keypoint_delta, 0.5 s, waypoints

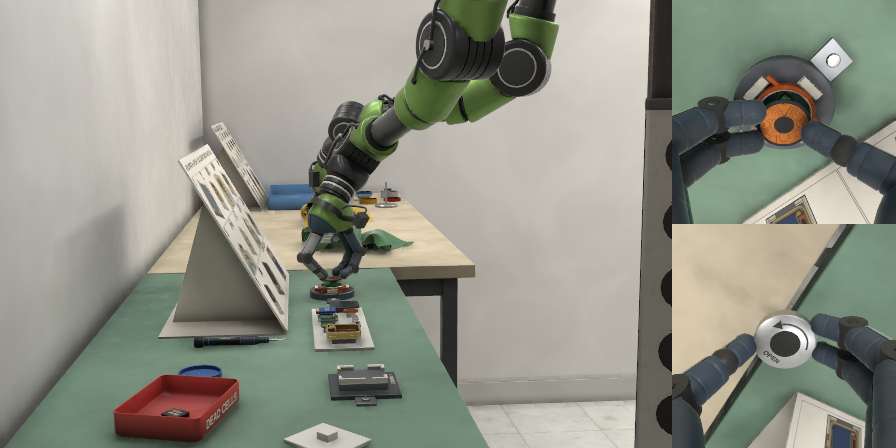R -17 285 1760, 1 100 -1, 64 -2 -77, 39, tips 0 -29 145, 12 27 146, -12 27 146. L -13 326 1513, 0 100 1, -76 0 -66, 23, tips 0 20 129, 12 -20 131, -12 -20 131. Base. Camera 356, 0 15 99, 100 2 0

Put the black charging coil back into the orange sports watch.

R500500500510500488491500511t500507499i500495499m500494499 L500506499510501510488501491t500497499i500503499m500503499 B500500500
